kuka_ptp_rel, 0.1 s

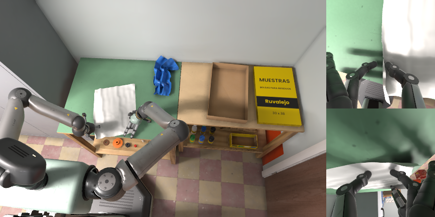R joints 85 48 -118 96 -33 17 -40, 510 -148 818, -1 56 -83, -100 0 2, 43, tips 0 -31 145, 23 103 129, 0 30 146, -23 100 132. L joints 92 12 -126 116 -68 -34 -62, 451 90 819, 39 10 -92, 23 -97 0, 16, tips 0 18 145, 23 -102 129, 0 -16 147, -23 -103 129. Torso joints 754. Base. Camera 2 -504 2150, 42 10 -90, 10 -99 -6

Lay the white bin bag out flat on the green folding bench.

R: GRIP(40.6)
L: PTP_REL {A1 0.04, A2 -0.33, A3 0.13, A4 0.35, A5 -0.46, A6 0.02, A7 0.79}
L: GRIP(10.3)
L: SET_thumb({thumb_x 0.0, thumb_y -1.1, thumb_z -0.9})
L: SET_middle({middle_x 0.0, middle_y 2.0, middle_z -1.0})
L: SET_ring({ring_x 0.0, ring_y 0.8, ring_z 1.0})
